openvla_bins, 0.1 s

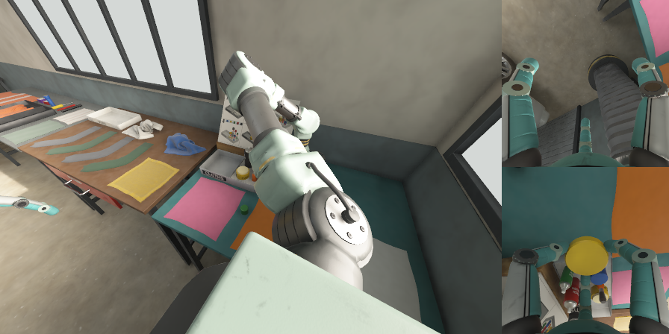R 189 20 740, 0 74 67, -89 30 -33, 62, tips 0 -36 146, 34 20 146, -36 21 146. L -479 142 312, 0 74 67, 50 -58 64, 142, tips 0 82 147, 71 -41 147, -71 -41 147. Base. Head -60 42. Camera 664, 0 -74 -67

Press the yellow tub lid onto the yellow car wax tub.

112 124 130 128 128 128 85 128 128 128 128 128 128 128 128 128 128 128 128 128 128 128 255 128 128 128 128 128 128 128 128 128 128 128 128 128 128
